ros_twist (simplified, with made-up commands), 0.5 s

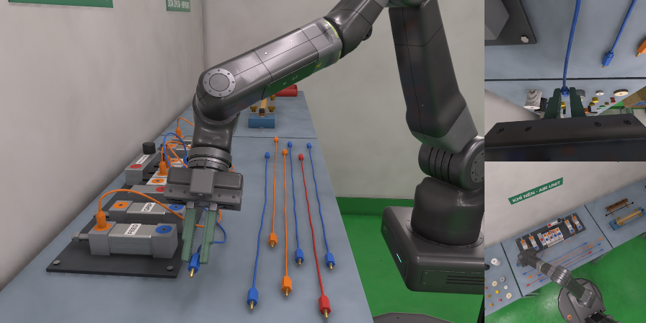R 568 387 879, 5 65 -76, -100 -1 -7, 14. Base. Camera 457 857 1194, 9 -93 -34, -100 -9 -1

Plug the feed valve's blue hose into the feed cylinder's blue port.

twist: {linear: {x: 0.022, y: -0.037, z: 0.111}, angular: {x: -0.60, y: -0.25, z: 0.29}}
gripper: {position: 0.000}
cmd_vel: {linear: {x: 0.000, y: 0.000}, angular: {z: 0.000}}
